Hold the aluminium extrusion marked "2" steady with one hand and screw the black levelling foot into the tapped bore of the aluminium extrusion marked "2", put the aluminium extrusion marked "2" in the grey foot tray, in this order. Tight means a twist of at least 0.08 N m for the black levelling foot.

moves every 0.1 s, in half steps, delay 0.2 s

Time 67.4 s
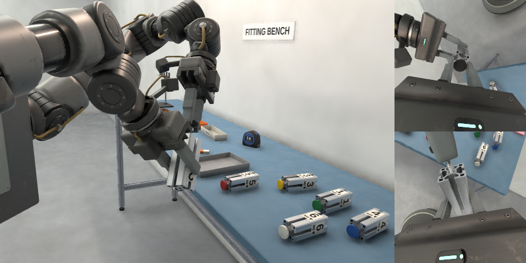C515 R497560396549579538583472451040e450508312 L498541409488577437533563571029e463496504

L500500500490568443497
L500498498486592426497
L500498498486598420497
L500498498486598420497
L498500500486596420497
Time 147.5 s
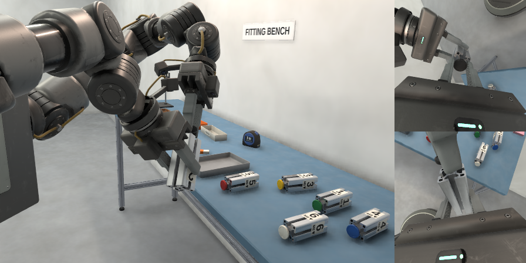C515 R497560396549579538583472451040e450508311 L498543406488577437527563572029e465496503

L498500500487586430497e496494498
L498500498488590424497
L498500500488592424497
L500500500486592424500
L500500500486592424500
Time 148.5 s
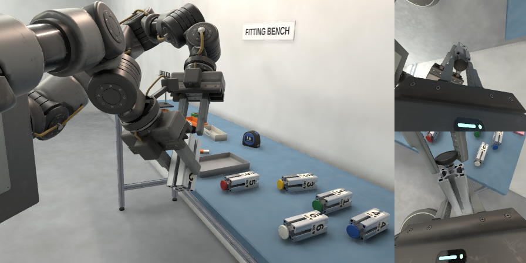C515 R497560396549579537583472451040e450508312 L498544406488577437593487466029e462492502

L500500500486592424500
L500500500486592424500
L500500498486592424500
L500500498486590426500e496494498
L498498500486590424497
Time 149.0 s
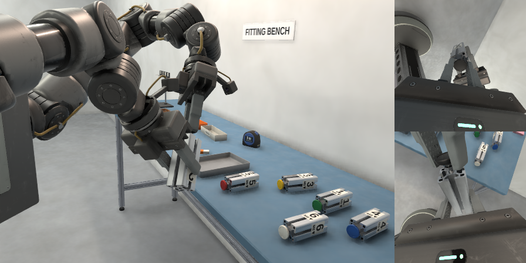C515 R497560396549579537583472451040e450508312 L498544406488577437523441423029e460489501

L500500500486590426500
L500500500486592424500
L500500498486592424500
L498500498486592424500
L498500498486592424500
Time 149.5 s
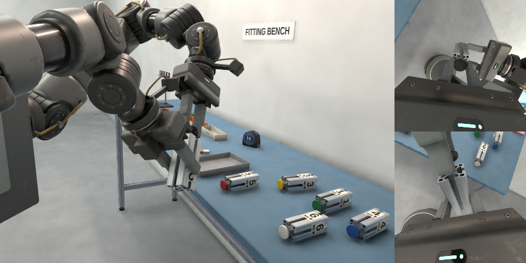C515 R497560396549579537583472451040e450508312 L498544406488577437433448448029e459486500

L498500500486592424500
L500500500486592426497
L500500498488592426500
L500500498488592426500
L498500498486592424500
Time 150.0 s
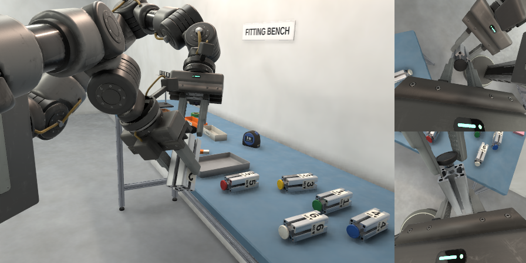C515 R497560396549579538583472451040e450508311 L498544406489577437402502520029e456483498

L498500498486592426500
L498500500486592424500e495490491
L500500500487586430497
L500500498491558453500
L500500498496526477500
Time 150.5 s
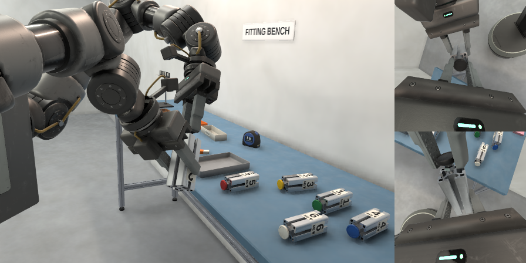C515 R497560396549579538583472451040e450508311 L498544406488577437460554574029e454479495

hold
L498500500
L498500500500500500500
hold
hold
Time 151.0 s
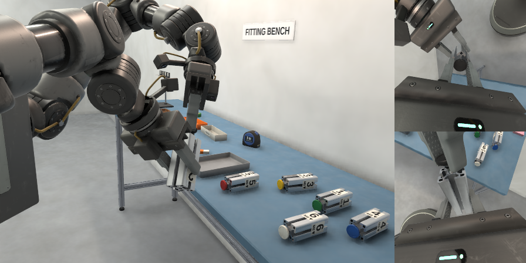C515 R497560396549579538583472451040e450508311 L498544406489577437492562578029e454478495

L500500498500500500515
L500500498500500500509
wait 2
L498500500502482514500
L498498500508450541500
L498498500511422564500
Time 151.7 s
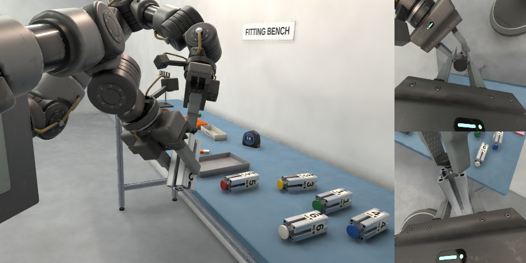C515 R497560396549579538583472451040e450508312 L498544406488577437492562578038e454478495

L500500500514410574500
L500500500514408576500
L500500500514408576500
L500500500514408574500
L498500500514408574500
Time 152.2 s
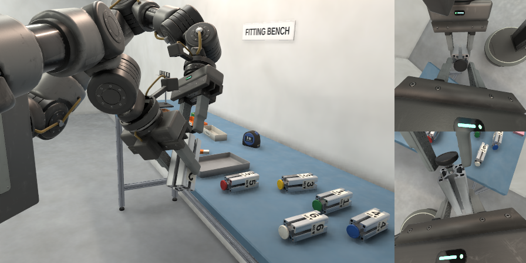C515 R497560396549579538583472451040e450508312 L498544406488577437426535558038e455481496

L498500500514406576500
L498498500512408576500
L500498500512408574500
L500500500514408574500
L500500500514408574500e511516507
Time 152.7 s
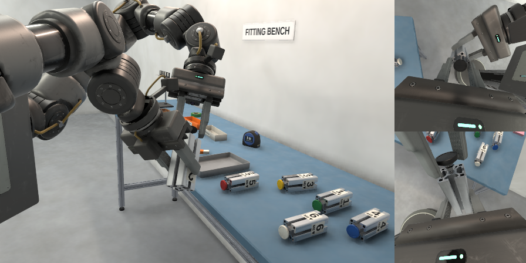C515 R497560396549579538583472451040e450508312 L498544406488577437404475487038e457484499

L498500500514408576500
L500498500514408576500
L500500500514408576500
L500500498514408574500
L498500498514408574500
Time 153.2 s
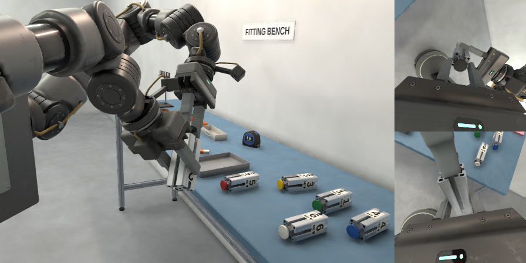C515 R497560396549579538583472451040e450508311 L498544406488577437468437429038e459488500

L498498500512410574500
L498500500512408574500
L500500500514408574500
L500500500514408576500
L500498500514408576500e512518503
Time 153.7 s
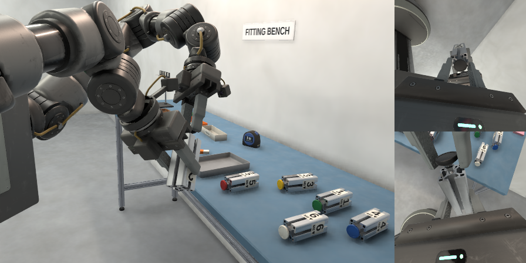C515 R497560396549579538583472451040e450508311 L498544406489577437561455434038e461491502

L498500500514408576500
L500500500514408574500
L500500498512408574500
L498498498512408574500
L498498500512408576500
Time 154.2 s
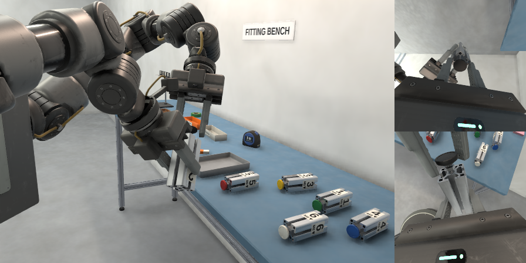C515 R497560397549579538583472451040e450508312 L498544406489577438599514499038e463494502

L498498500514410576500
L500500500514408576500
L500500500512426560500
L500500500505458533500
L498500500501486512500
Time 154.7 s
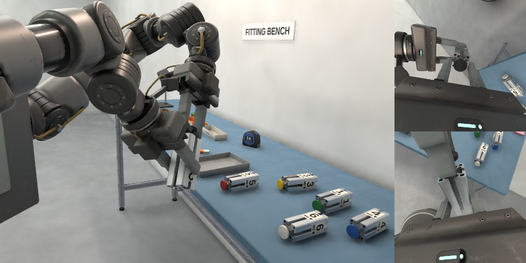C515 R497560397549579538583472451040e450508312 L498544406488577438548559565038e464496503

hold
hold
L500500498500502500488
hold
hold
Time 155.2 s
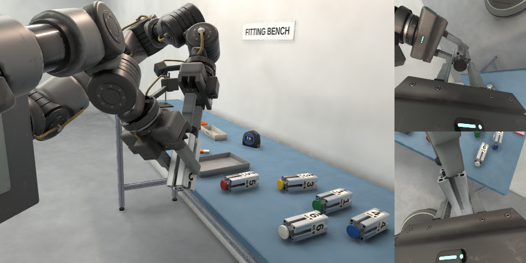C515 R497560396549579538583472451040e450508312 L498544406488577437525564573038e465496503

hold
L498498500501504494500
L498498500495532471497
L498498500490566445497
L500500500487586430497e498496500
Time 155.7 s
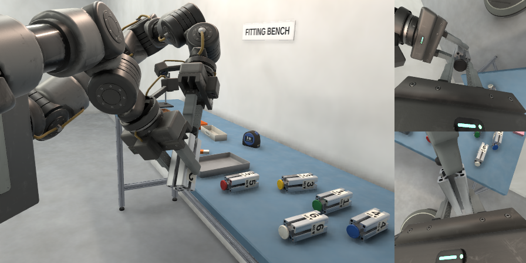C515 R497560397549579538583472451040e450508311 L498544406488577437529563572029e465496503

L500500500488592426497
L500500500486592424497
L500500500486592424497
L500498500486592424500
L500498500486590424500
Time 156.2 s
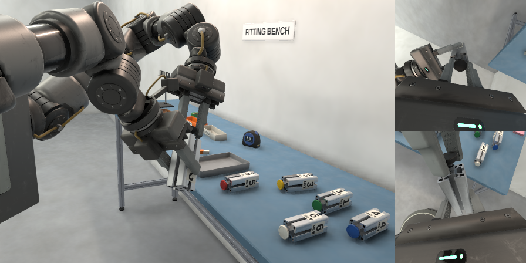C515 R497560396549579538583472451040e450508312 L498544406488577437593531520029e464494502

L500500500486592424500
L500500500486590424500
L500500500486590424500
L500498500486592424500e494492497
L500498500486592424500
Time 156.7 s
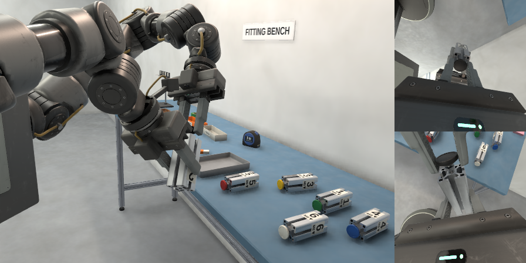C515 R497560396549579537583472451040e450508312 L498544406488577437580470448029e462491502

L500498500486590424500
L500500500486592424500
L500500500486592424500
L500498500486592424500
L500498500486592424497
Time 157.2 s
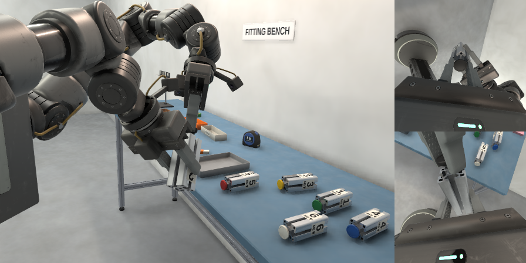C515 R497560396549579537583472451040e450508312 L498544406488577438495437423029e460489500

L500498498486592424500
L500500498486592426500e496494498
L500500500486592426500
L500500500484592426497
L500498500484592424497
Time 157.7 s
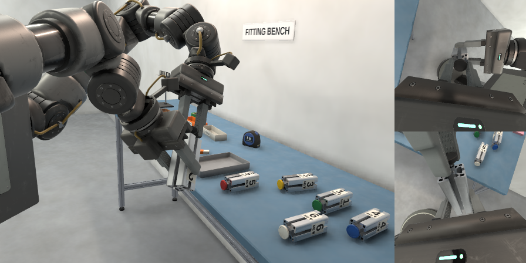C515 R497560396549579537583473451040e450508312 L498544406488577438414460467029e458485499

L498498500486592424500
L498498498486592424500
L498500498486592426500
L500500500486592426500
L500500500488592424500
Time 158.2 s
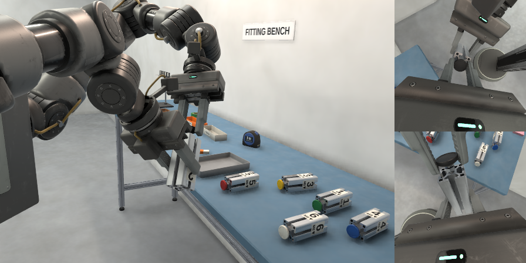C515 R497560396549579538583472451040e450508311 L498544406489577437411520541029e456483498

L500498500488592424500
L498498498488586428500
L498500498491558453500
hold
L500500500498506496500
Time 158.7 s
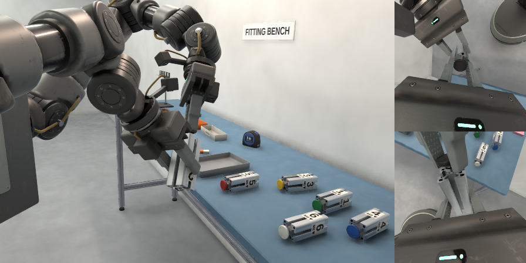C515 R497560396549579538583472451040e450508311 L498544406489577437484561578029e454479495

L500500500500502500497
L500498500500500500497
L498498500500500500497
hold
hold
L500500500
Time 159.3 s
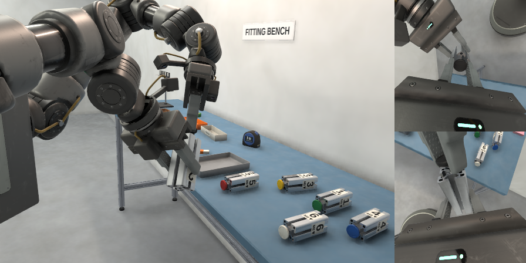C515 R497560396549579538583472451040e450508312 L498544406488577437492562578029e454478494

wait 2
L498500500500500500515
L498500500500500500509
hold
L500498500
L500498500502482514500
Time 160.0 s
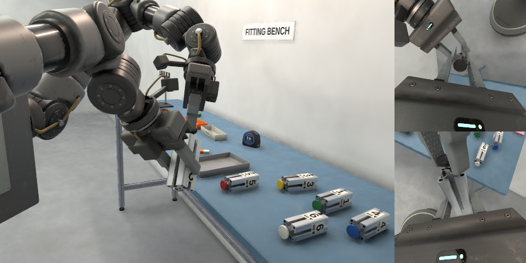C515 R497560396549579538583472451040e450508312 L498544406488577437492562578038e454478495

L500498500508448541500
L500500500513422564500
L500500500514410574500
L500500498514408576500
L498500500512408574500
